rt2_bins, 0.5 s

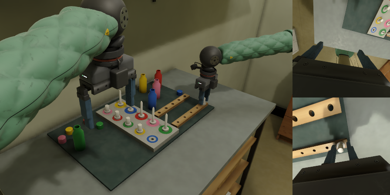R 663 -349 40, 0 0 -100, -1 -100 0, 33. L 596 238 302, 0 0 -100, 0 -100 0, 110. Base. Camera 236 523 610, 57 -64 -51, -74 -67 1

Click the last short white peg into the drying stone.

0 128 129 129 128 128 128 255 128 128 128 128 128 128 0 128 128 128
